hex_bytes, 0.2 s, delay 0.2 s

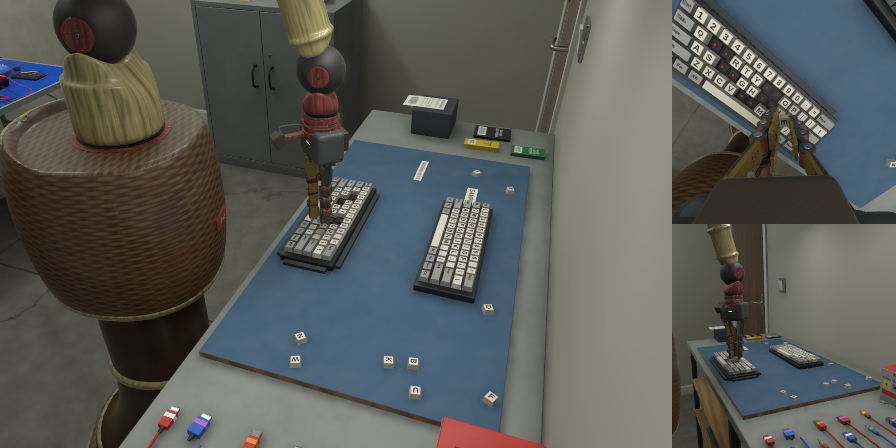R -26 574 873, 0 100 -1, 39 -1 -92, 14. Base. Camera 657, 0 57 82, 100 0 0

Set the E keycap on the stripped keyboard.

A3E7498247FD81E439EE0800800800
